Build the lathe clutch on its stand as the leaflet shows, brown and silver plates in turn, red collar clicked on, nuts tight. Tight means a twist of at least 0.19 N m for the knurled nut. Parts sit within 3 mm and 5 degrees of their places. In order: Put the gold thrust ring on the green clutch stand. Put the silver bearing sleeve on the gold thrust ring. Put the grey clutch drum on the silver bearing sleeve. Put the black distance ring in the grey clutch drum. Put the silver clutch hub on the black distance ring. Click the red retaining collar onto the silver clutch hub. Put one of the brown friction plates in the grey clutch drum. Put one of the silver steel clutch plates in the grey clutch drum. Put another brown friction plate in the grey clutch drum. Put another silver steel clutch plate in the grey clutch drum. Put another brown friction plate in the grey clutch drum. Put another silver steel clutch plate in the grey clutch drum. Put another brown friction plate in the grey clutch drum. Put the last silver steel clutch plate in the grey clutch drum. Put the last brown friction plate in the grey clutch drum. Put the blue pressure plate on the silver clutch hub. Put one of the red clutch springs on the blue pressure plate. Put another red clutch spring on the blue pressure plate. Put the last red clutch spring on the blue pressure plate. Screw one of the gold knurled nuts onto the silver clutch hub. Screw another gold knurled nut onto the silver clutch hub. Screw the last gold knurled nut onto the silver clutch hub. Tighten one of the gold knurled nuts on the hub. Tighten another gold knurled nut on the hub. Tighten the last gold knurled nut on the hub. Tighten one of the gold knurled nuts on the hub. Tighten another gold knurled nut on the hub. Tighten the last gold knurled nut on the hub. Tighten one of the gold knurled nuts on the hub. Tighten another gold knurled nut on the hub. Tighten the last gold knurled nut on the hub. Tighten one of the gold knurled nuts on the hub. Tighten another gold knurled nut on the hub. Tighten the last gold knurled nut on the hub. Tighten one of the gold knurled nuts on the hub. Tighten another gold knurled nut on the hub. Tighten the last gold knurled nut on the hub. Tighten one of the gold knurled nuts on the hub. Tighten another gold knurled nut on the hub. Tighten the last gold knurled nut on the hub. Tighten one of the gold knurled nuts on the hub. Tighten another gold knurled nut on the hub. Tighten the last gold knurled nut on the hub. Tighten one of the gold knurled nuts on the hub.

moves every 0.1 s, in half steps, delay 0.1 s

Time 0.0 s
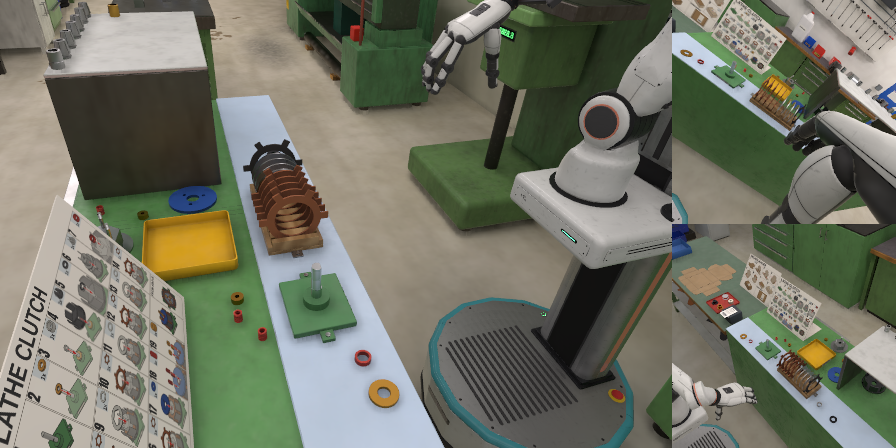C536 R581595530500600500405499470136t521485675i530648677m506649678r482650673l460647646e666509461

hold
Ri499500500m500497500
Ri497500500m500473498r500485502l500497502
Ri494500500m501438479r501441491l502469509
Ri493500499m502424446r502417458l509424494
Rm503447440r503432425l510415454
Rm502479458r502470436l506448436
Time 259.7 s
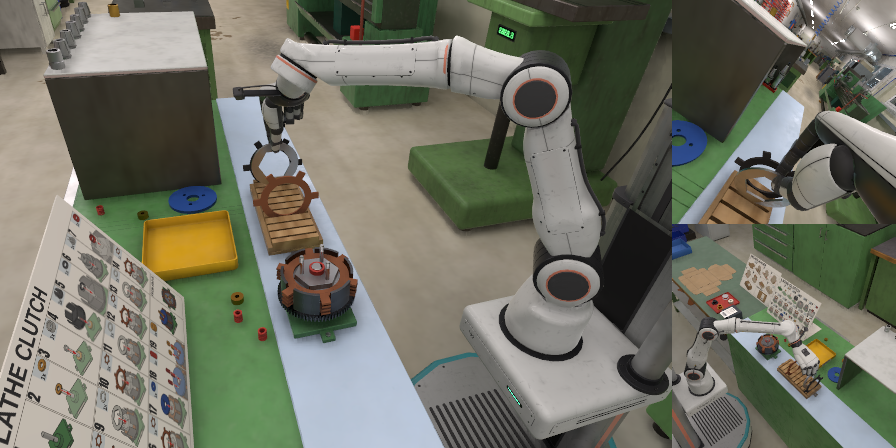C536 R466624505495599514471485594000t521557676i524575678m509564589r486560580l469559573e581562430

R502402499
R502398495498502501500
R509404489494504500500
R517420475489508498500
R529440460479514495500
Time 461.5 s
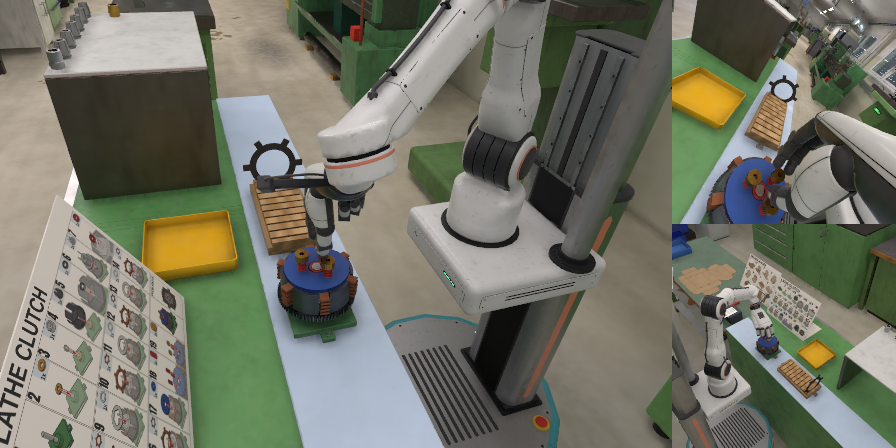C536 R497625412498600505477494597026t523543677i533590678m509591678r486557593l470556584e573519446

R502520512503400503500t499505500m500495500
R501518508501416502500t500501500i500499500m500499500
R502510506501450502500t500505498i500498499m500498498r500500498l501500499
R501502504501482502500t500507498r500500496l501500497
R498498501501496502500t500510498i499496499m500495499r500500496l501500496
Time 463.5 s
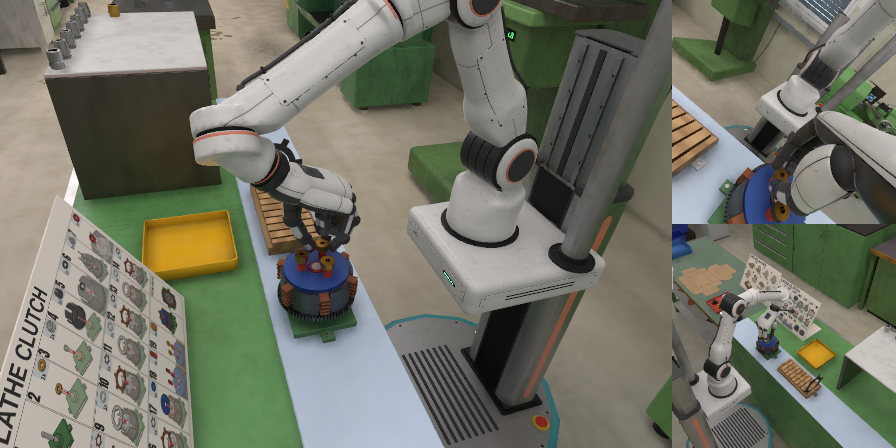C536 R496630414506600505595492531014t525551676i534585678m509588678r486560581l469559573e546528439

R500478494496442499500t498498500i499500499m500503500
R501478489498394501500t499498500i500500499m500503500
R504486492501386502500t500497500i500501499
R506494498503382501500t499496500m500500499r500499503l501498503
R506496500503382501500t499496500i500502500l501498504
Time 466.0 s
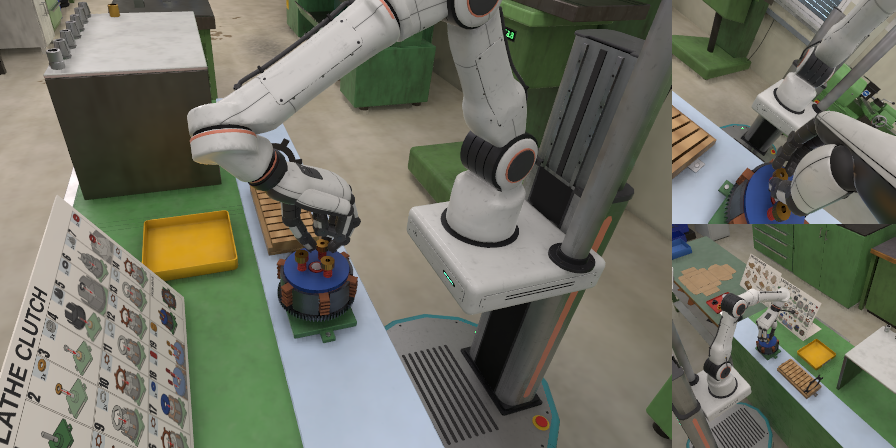C536 R496630414507600505596492527013t526552675i534586678m508588678r486558583l469558575e545528440

R502472493496430501500t498498500i499500499m500503500r500500501
R497474484498390501500i500500499m500502500
R490484482500384500500t499496500i500501500m500500501r500499502l500499502
R483494481503384501500t498495501i500501501m500499500r500500503l501498504
R481498477503382501500t498494501r500498504l501498505
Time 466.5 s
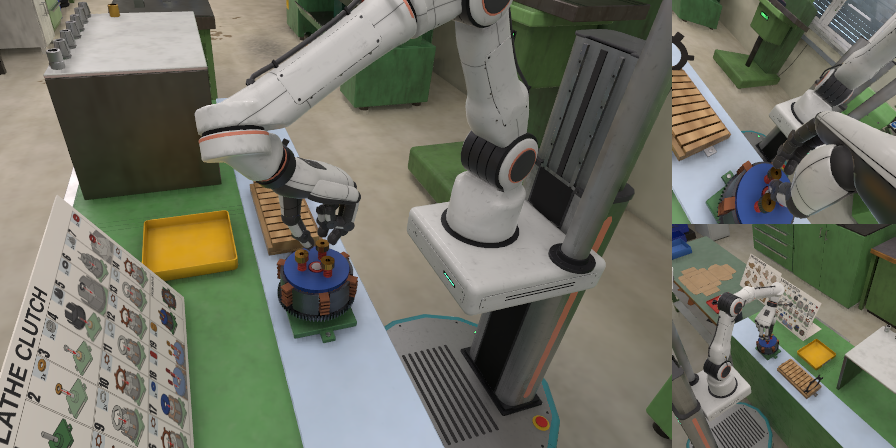C536 R494625411505600505571493570019t524549675i534589677m508592678r487557585l469558577e551527436

R481498477503384501500t498496501i499501501r499500503l500499505
R482498479501386502500t499496501r499500503l500500503
R488502485501388502500t499498500m501500500r500500503l500500503
R495506493501390502500t499502500i500496500m501498500r500501504
R498510501499394503500t500505500i500494500m500495500
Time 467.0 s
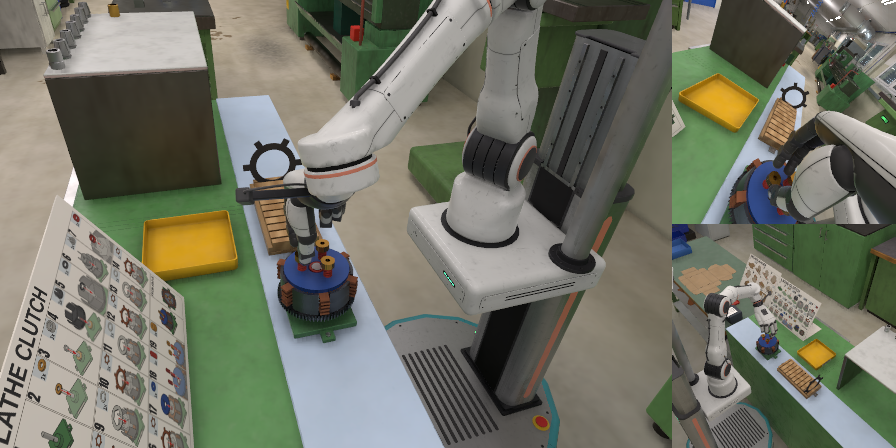C536 R489626406498600507471493596026t522543677i533590678m509591678r486556591l470556583e567521440

R499516504499402503500t500505500m500495500
R502516506499424503500t500502499i500498499m500499499
R503508503499462503500t500505498i500497498m500498498r500500498l501500498
R501502502499490503500t500507498i500496499m500495498r500500496l501500496
Rt500508498r500500496
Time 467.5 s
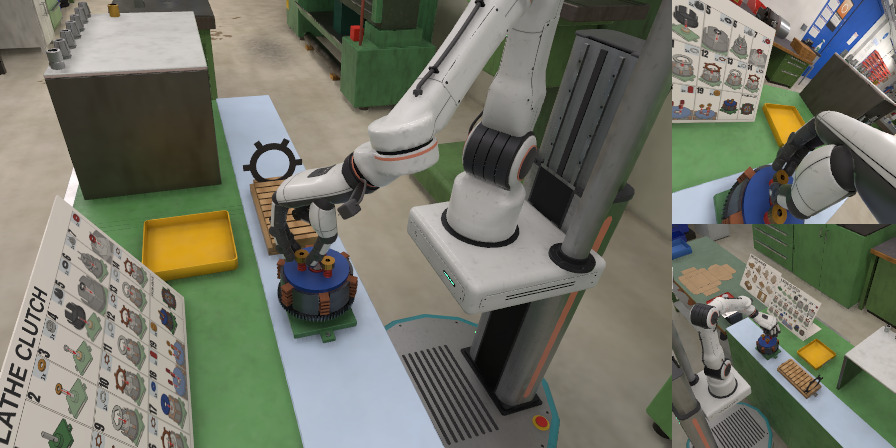C536 R488630406493600503414493550017t522547676i533584678m509588677r486557594l470556584e583517458

R501498502t500508498i499496499m500494498r500500496l500501497
R500500500500520500500t500509498r500501497l500501497
R496500495500558500500t500510498i499496499m499493498r500501497
R495502493500590500500t500511497i499496499r500501497l500501498
R495502493500606500500t502512496m499492497r499501497l500501498
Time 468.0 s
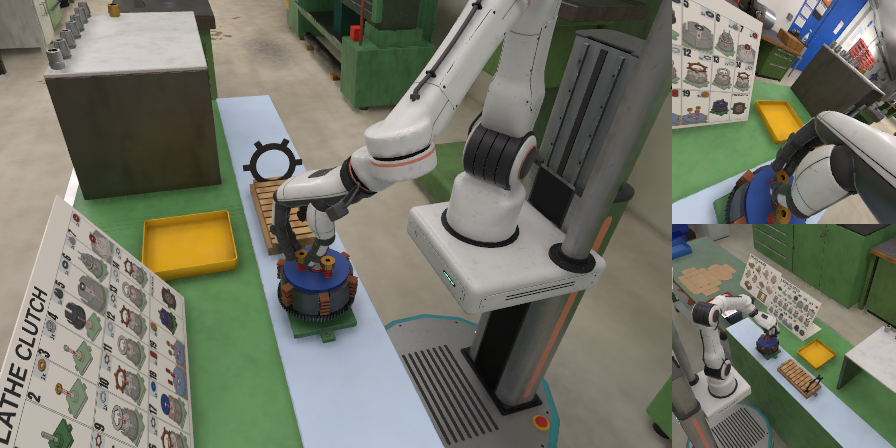C536 R488630406493600504426492567015t521548676i533582677m509587678r486558587l470557579e579517452

R492500496501610497500i499495498m500490496
R491500499501614497500t503512497i499494498r499501498l501500498
R492500501499612498500i499493497m500488495r500501497
R492500503497616499500t502512497m500487495l501501498
R495498504497616499500t501513496i498491497r500501497l500501498
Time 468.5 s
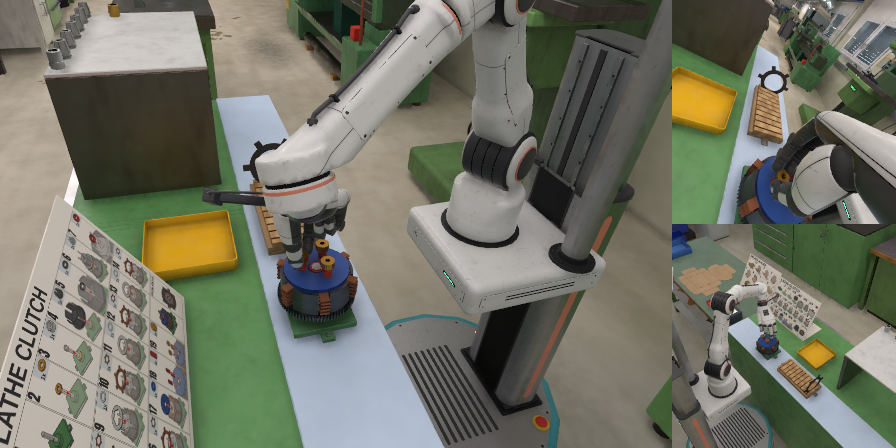C536 R487629405499600508521492597014t522551676i534583678m509589679r486559584l469558576e554527431

R498498505497614499500t501511496i498492497m499488495r500501497l500501498
R498498505497614499500t501508498i499494499m499492497r500501499
R499496504496612499500t500502499i500498499m500498499r500500501l500500501
R501494504496596499500t499499500i500500499m501501500
R501486497496518499500t499498500i499501499m500501500r500499501
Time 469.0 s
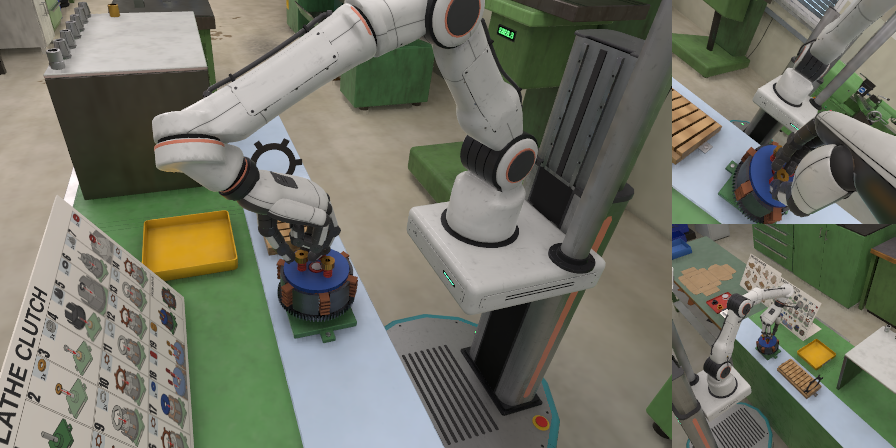C536 R487629407507600504596492526015t523551676i534584678m509590679r486560581l469559573e538534435

R503478490496434501500t499498500i499501500m500501500
R504480488498394501500t500498500i500501500m500502500
R504486494500384500500t500497500i500501500m500502500
R506494498503384501500t500496500i500503500m500499499r500499503l501498503
R506496498503382501500i500503500m499498499r500499506
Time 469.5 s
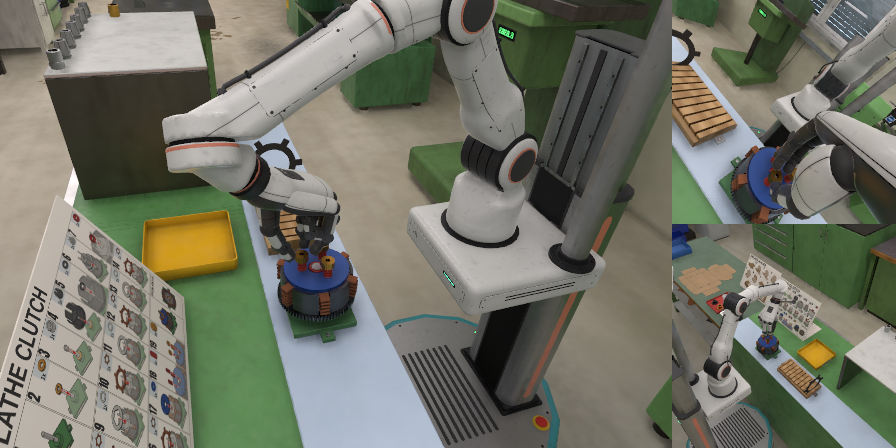C536 R487626405505600504573494568021t522548676i534586678m510593679r486559582l469559574e544532431

R506498500503386501500t500497500m499498499r500499505l502496505
R507498502503384501500t500498501l501497504
R508500504501382502500i500501500m500499500r500500503l501498504
R506504504501386502500t500500501i500499500m500498500r500500506l500501505
R505510507501394502500t500505500i500496500m500495500
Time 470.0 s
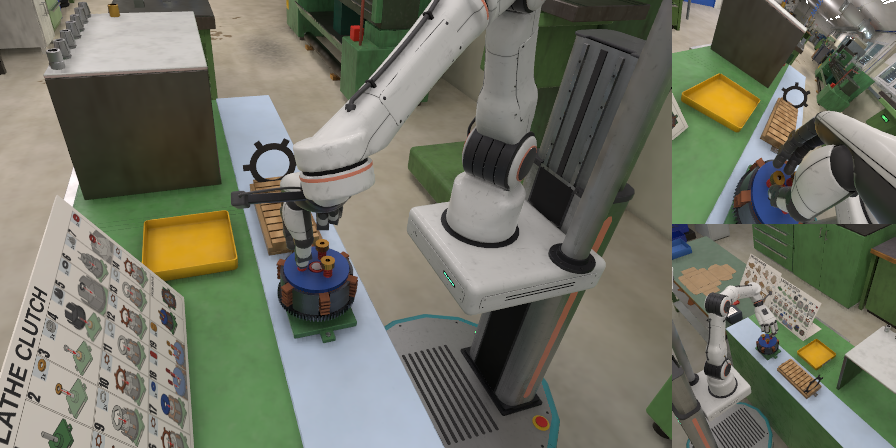C536 R488627405497600506471494596026t521543677i534590678m509591678r486558589l470554581e567521440

R503514508501404502500t500506500m500495500
R502512506499442503500i500496500m501500500
R504506499499520503500t500507497i499499499m500497498r500500499l500500499
R502504495501576502500t501518494i498494498m499492496r500500496l501500496
R498502494502602499500t503524491i498490496m499487494
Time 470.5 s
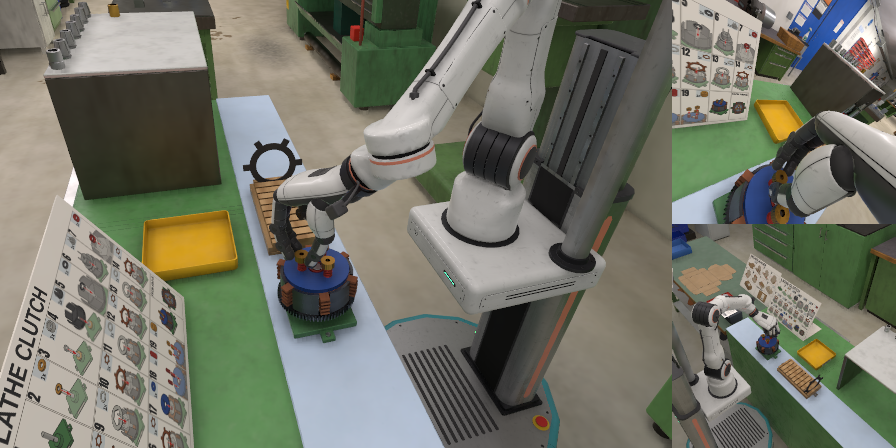C536 R488629406493600503426493566018t521548677i534585678m509588678r486558594l470556585e579517453

R495500498500610500500t503526490i498486495m499484493r500500496l501501496
R493500498499616498500t503528489i498485494m499483492r500500496l501501496
R494498500499616498500m499482492r499500496
R494498502499616498500r499501496l500501497
R494498502499614498500r500501496l500501497
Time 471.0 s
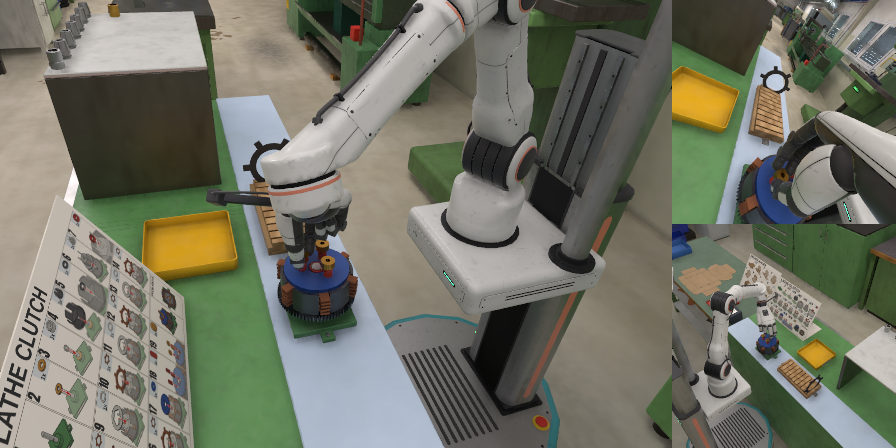C536 R488630405499600507520493598013t522552675i534585677m508588677r486557587l470557578e555527432

R497498503497614499500m500484493r500501496l500501497
R499496503497614499500t501519493i497490497m500488495
R499496503496614499500t500506498i499496499m500496499r500500501l500500501
R501494502496602499500t499499500i500499500m500501500r500499503
R502484499496526499500t498498500i500500499m500501500r500500502
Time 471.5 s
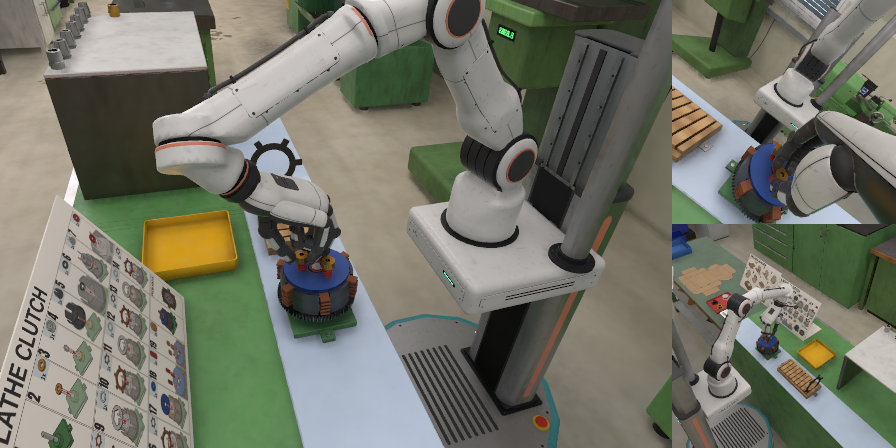C536 R487630406507600505596492527014t524552675i534586677m509588677r486558583l469558575e538534435

R502474495496444499500t498498500i500501499m499502500
R511474490498400501500
R520484491501388502500t499496500i500501500m500501500r500500502l500499502
R530492490501382502500t499495501i499501501m501500500r500499505l501498504
R538496489502382499500t499495501i499502501r500499506l501498504
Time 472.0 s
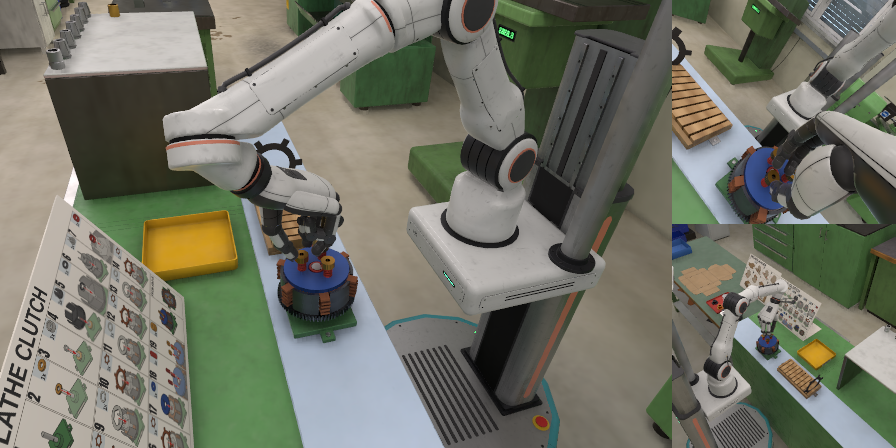C536 R489625404505600504576494565019t522549675i535587677m508590678r486558585l469557577e544531432

R541498490504382501500r500500506l501498504
R542498492503384501500r500500503l500500502
R534500495501386502500t500499500r500500503l500500503
R525504498501386502500t500501500l500500503
R516512503502388499500t500504500i500497500m500496500
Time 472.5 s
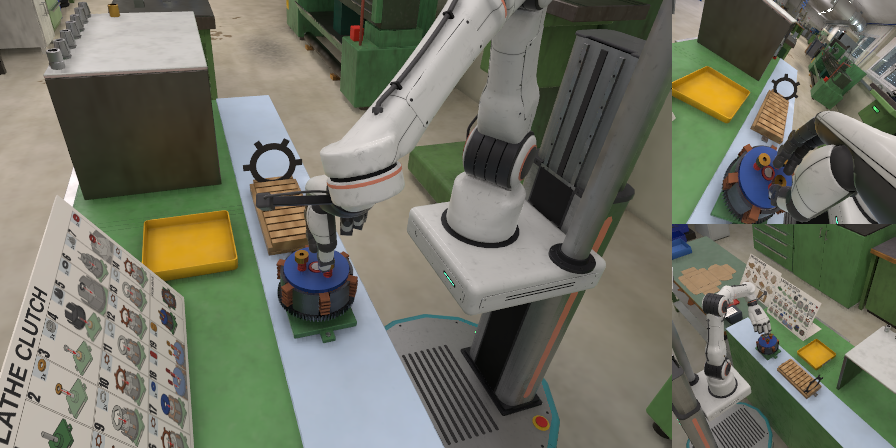C536 R498626402497600506477493597025t521544676i534589677m509590678r486557593l470555582e570520440

R506518506500396500500
R502518506498418501500t500504500i500497500m500495500
R503508503499456503500i499500500m500499500
Rt501515495i499495498m499493497r499501497l501501497
R501500502t502527490i498489496m499487494r500500496l501501496
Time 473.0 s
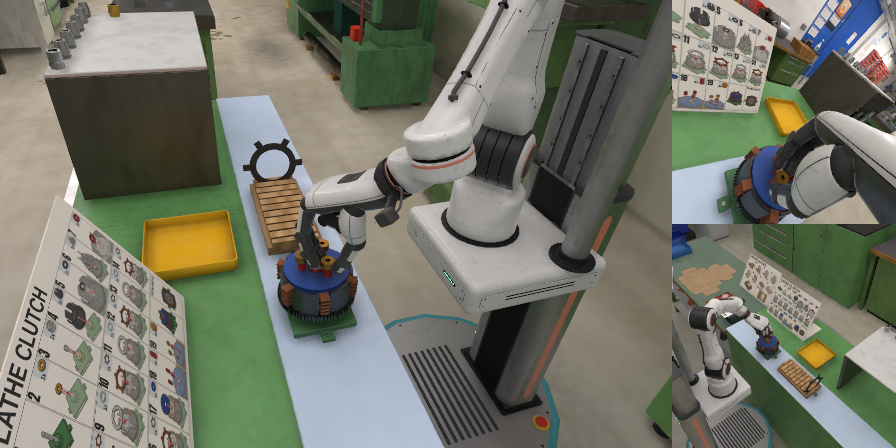C536 R500630402493600503414492550019t522547677i534586678m509588678r486557594l470555585e586517461

Rt502524491r500500496
Rt501521493i499493498r500500496l501501496
R499500503500502500500r500500496
R497500499500534500500t500519493i499494498r500500496l501501497
R496500495500574500500t501522492i499493498r500501496l500501497
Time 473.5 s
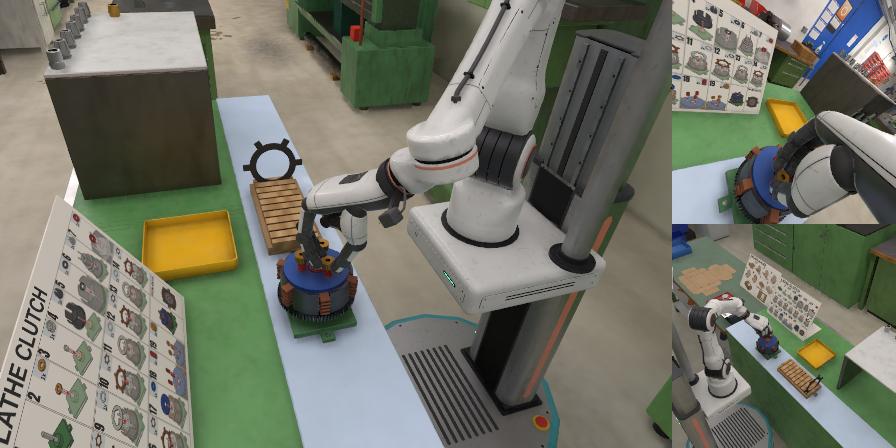C536 R500630402492600502414492551014t522550676i533583676m509587678r486557588l470557579e586517462

R494502494499598498500t501524491m499486494r500501496l500501497
R490500497499610498500t502526490i498491497m499484493r499501496l500501497
R492502501501616497500t502524491m499484493r499501496l500501497
R492502503499618498500t502522492i499494498m500484493
R494500506499614498500t501522492i499492498m500480492r500502498l500501498
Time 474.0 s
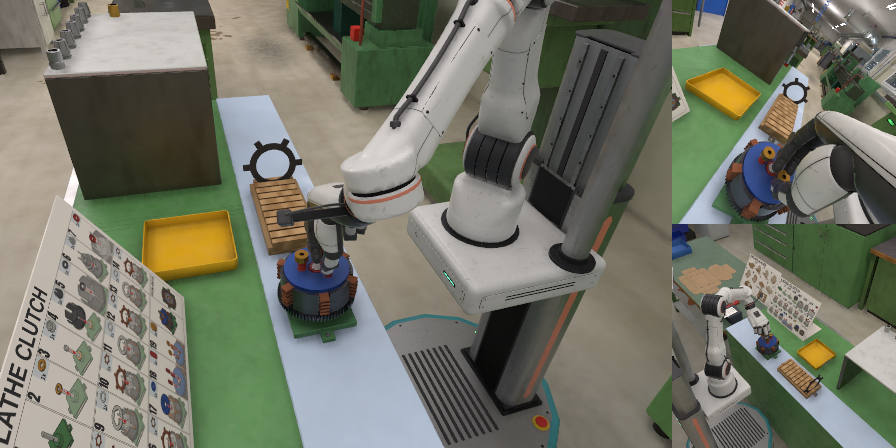C536 R499630401497600507488492599011t522553675i533581676m508589678r486558582l470558574e567522436

R494500508497616499500
R494498508497614499500t500521493r500502499
R497498510497612499500t500519493i498494497m500483493
R501498508497614499500t500510497i499497499m500492497
R503498508496614499500t500500499i500500501m500499500r500499500
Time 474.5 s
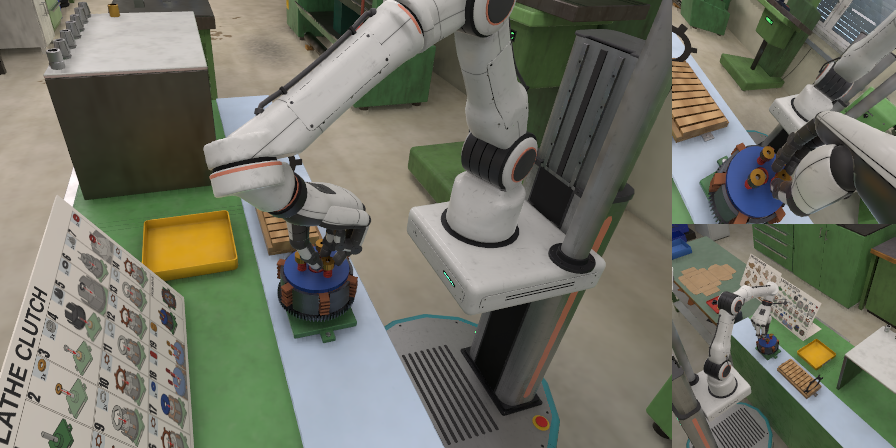C536 R498630403505600506582492557011t522553675i533581677m509590679r486560580l469559572e547530432

R503490503496562499500t500499500i500501500m500501500
R504480494496470499500t500499500m500501500
R506478487498404501500t500498500i500501499m500501499
R507484489501386502500i500502500m500502500
R506492494500382500500t499496501i500504501m500500499r500500504l500500503
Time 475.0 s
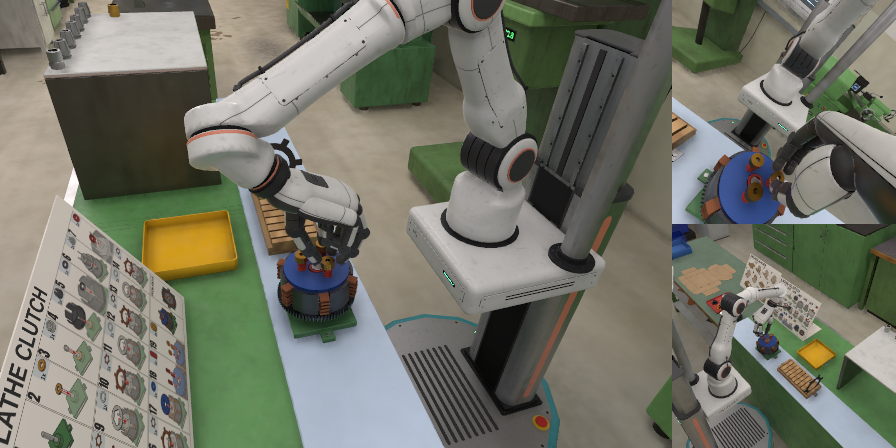C536 R499627402506600503590493543016t523551675i533583677m509592679r486560580l469559572e547529435

R506496498502382499500t499495501i500505501m500498499r500499505l500498504
R506498500503382501500t499495501r500498510l501497508
R507498502503384501500l501498505
R508500504503386501500t500498500i500501500r500499506
R506502504501386502500l500500502
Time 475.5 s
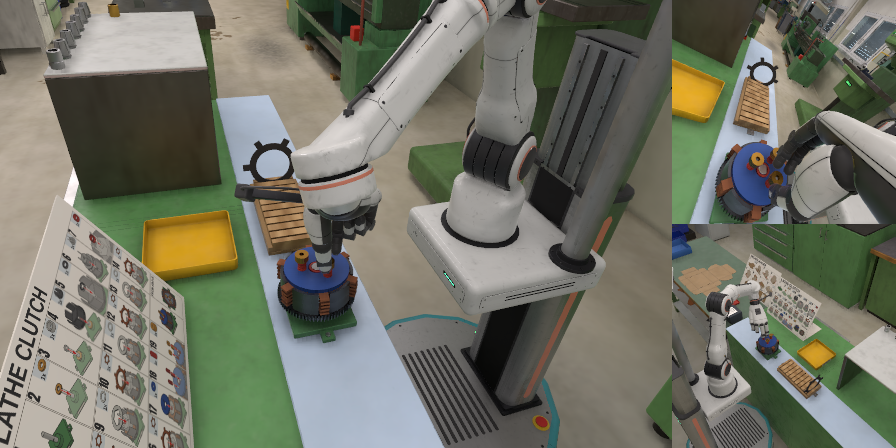C536 R500626402500600506502494600024t522544676i534589678m509591678r486557589l469556579e565522436

R506508504501386502500t500504500i500496500m500495500r500500503l501499505
R504514505501392502500t500504500
R501516504501422502500i500496500m500495500
R503508501499502503500t500503499i500499500m500498499
R501502497499574503500t501516495i499494498m500493497r499500497l500500497
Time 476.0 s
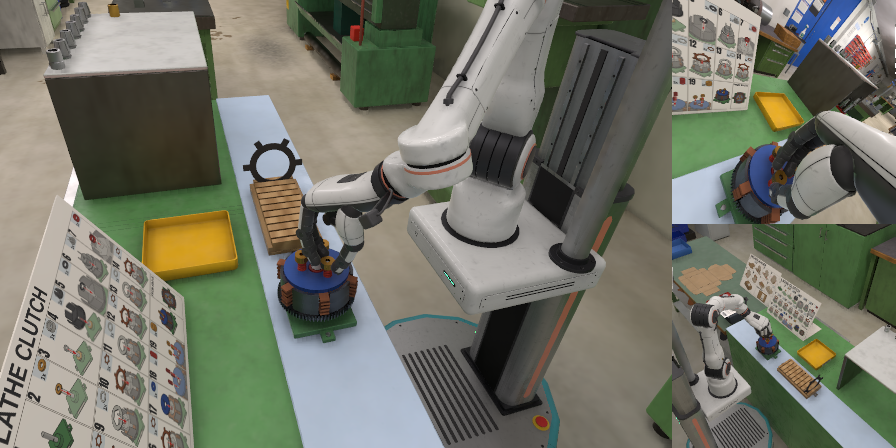C536 R500630402494600504420493559018t522547676i534586678m509587678r486557593l470556584e584517458

R498502494503604501500t503528490i498487495m499488494r500500496
R497502499502614499500t504529489i497486494m499484492r500500496l501501496
R496502499499614498500t504526490i497487495m499485493r500500496l501501496
R494500502499614496500m499484493r500500496
R494500502499616498500t503526490i498485495r500501496l501501497
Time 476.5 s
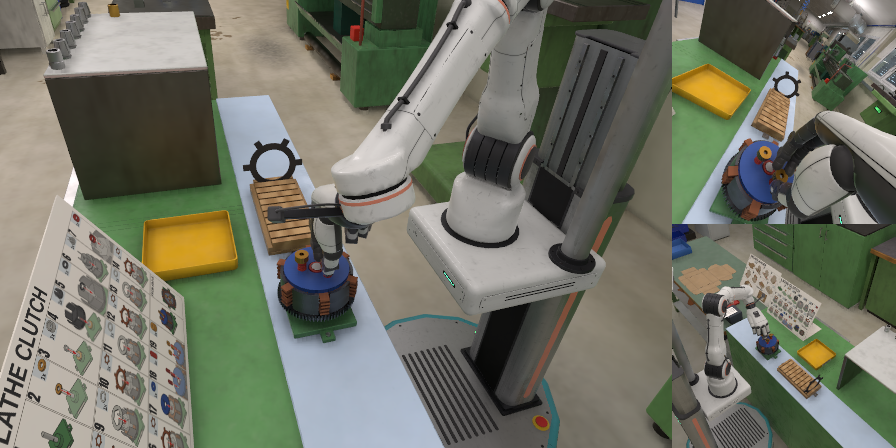C536 R500630402497600507497493600014t522551675i533585677m509587678r486557589l470556580e565522436

R495498504499616498500r500501496l500501497
R498498505497616499500
R498498505497614499500t501519493i497489496m500488495r500500498l500500498
R499496504497614499500t500507498i499497499m500496498r500500501l501500501
R499494504496596499500t499500500i500501500m500501500r500500502
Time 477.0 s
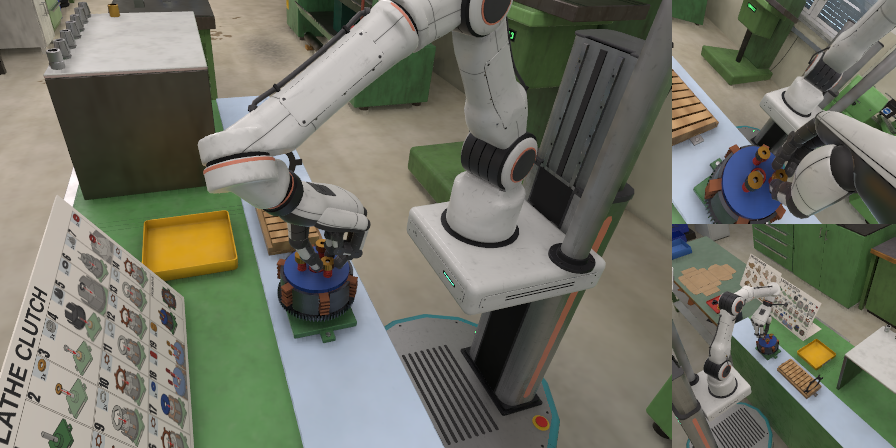C536 R499630402505600506588492546013t523551675i534585677m509586678r486558583l470558576e546530433

R501482502496516499500t499499500i500501500m500502500
R502472499496430499500t499498500i500501500m500501500
R503476503498390501500i500501500m500501500
R501486515501384502500t499496500i500502500r500500503l500499502
R498494526503384501500t499496501r500498504l500498505
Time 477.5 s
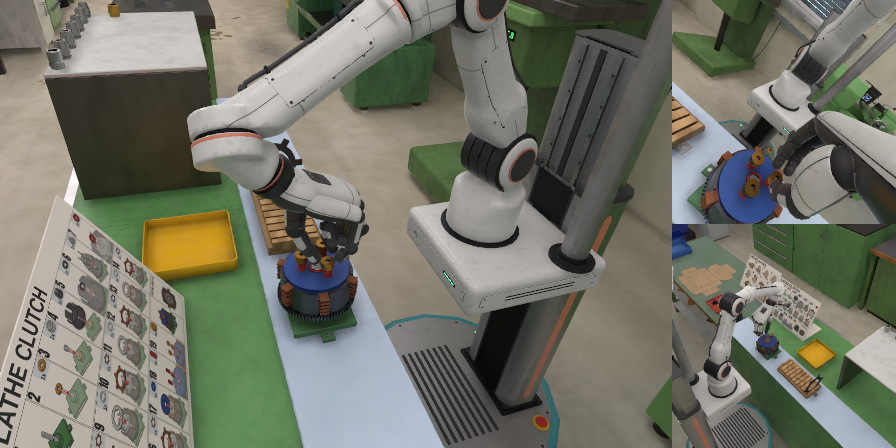C536 R499626403506600503585493553018t523549675i535588678m509589678r487558585l470558577e549528434

R497498533504382501500t499496501i499501500r500498504l500498506
R497498533504384501500t499497501i499501500r499500503
R498498532503382501500r499500503l500500503
R501500527503386503500
R503506520503390503500t500502500i500499500m500498500r500501503
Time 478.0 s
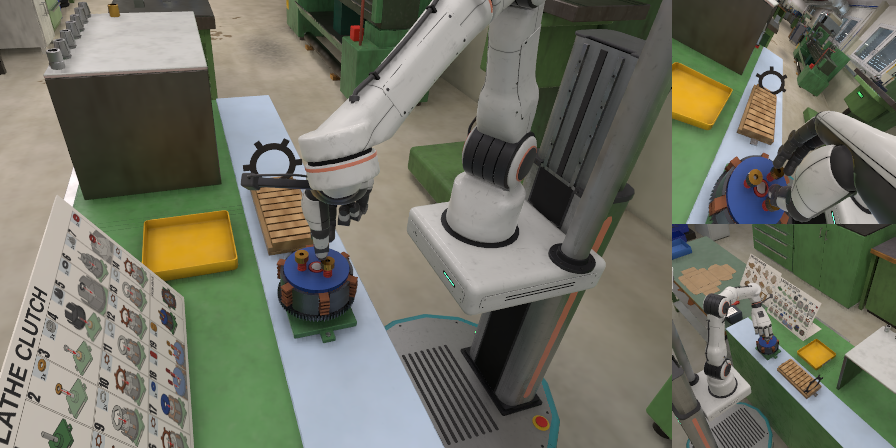C536 R497626410499600506492494599025t522544676i533590678m509590678r486556591l470555584e569520443

R505516513503396501500t499505500i500496500m500495500
R503522509503400501500m500495500
R502518506501422502500t499503500i500496500m500501500
R503512501499464503500t500505498i500499499m500498499r500500499
Rt500507498i500499499m500496498r500500497l501500498
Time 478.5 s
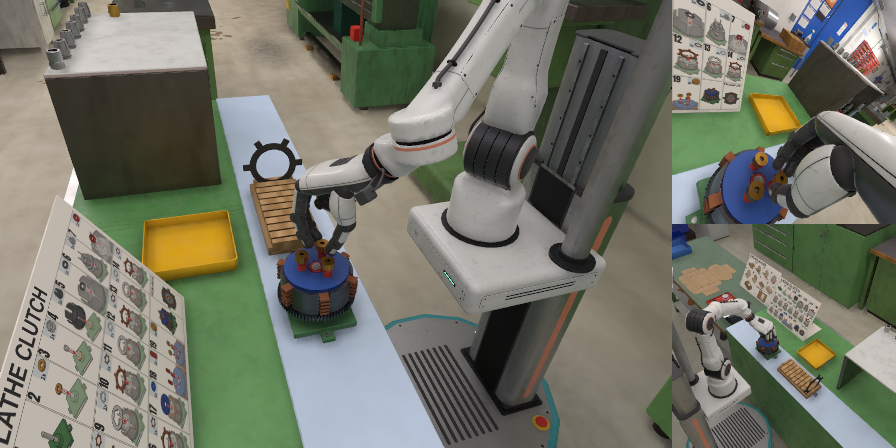C536 R497629414494600503416493554019t522546677i533586678m509587678r486557594l470556585e590517466

R500498500501498502500t500508498i500498499m500494498r500500496l501500497
Rm500493498r500500496l501500496
Rt500509498r500501497l500501497
R497500499500522500500t500510497i499498500m500492497r500501497l500501498
R496502495500562500500t501511497l500501498
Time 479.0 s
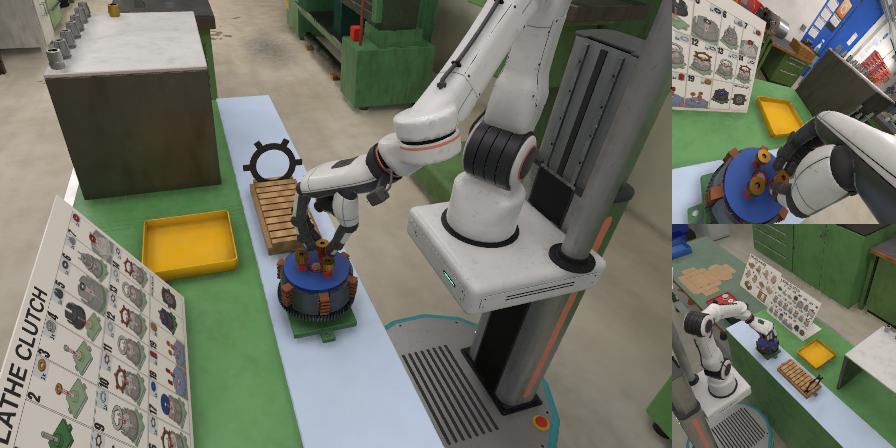C536 R497630414493600502414492550016t522548676i534583676m509587678r486557589l470556580e591517467

R495502493500592500500t501512497i499497500m500491497r500501498
R495502493502606499500t501512496i500497499m500490496
R492502496501610497500t502512496m499488495r499501498l501500498
R493500498499610498500t502512496i499495498m499487495r499501497
R491500499499616498500t502512496m499485494l500501498
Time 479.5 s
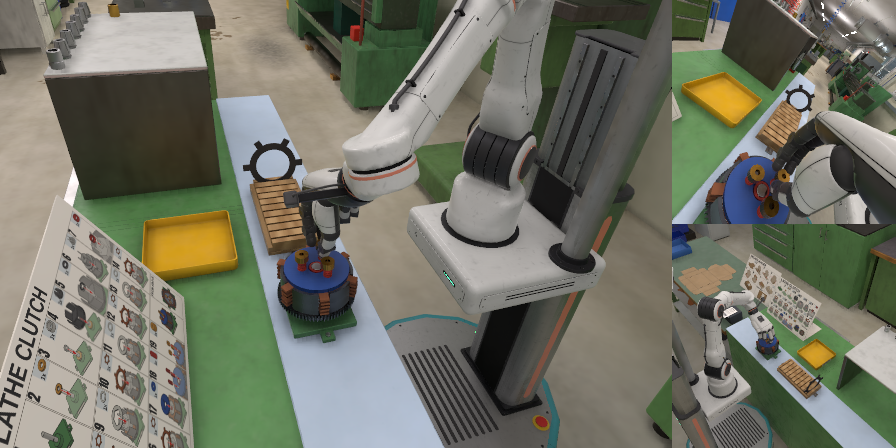C536 R496630413496600507478492597014t521551676i533583677m509589679r486558586l470557578e571519445

R494500500499614498500t501513496r500501497l500501498
R494498502499614498500t501513496i499494498m500484494l500501498
R494498502497616499500t500513496i499492498m500484493r500501498
R496498501496614499500t500510497i499494498m500488495
R499496503496614499500t500502499i499498499m499496498r500500501
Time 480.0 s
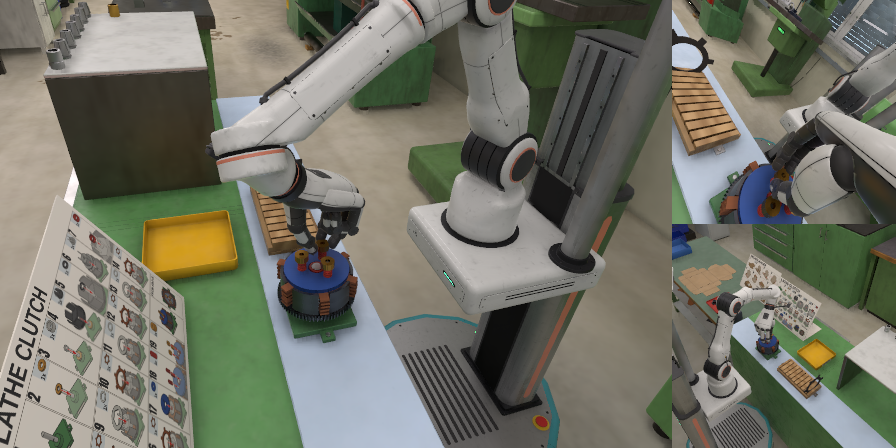C536 R496630414505600507577492563013t523552675i534584677m509590679r486560582l469559575e549528436

R500494500496592499500t499499500i499500500m499500500l500500501
R502484495496506499500t498498500i499500500m499501500
R503476490496424501500t499497500i499500499m500502500
R504480488498390501500i499500499m500503500
R504488494502384499500t500498500m500501500
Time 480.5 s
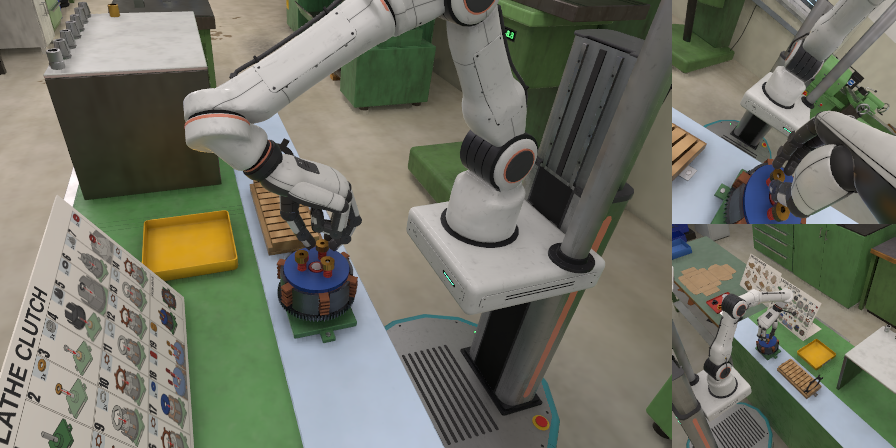C536 R496627414506600503593493535018t523550675i534587678m508591679r486559583l469559576e547528440

R506496498503384501500t499496501m500499500r500498504l501498503
R506498500503386501500t499495501i500502500m501498499r500498507l501498505
R506498500503384501500t499496501i501502501l500500504
R507498502501384502500t499497500r500500506l500500504
R508502504501386502500m500499500r500500503
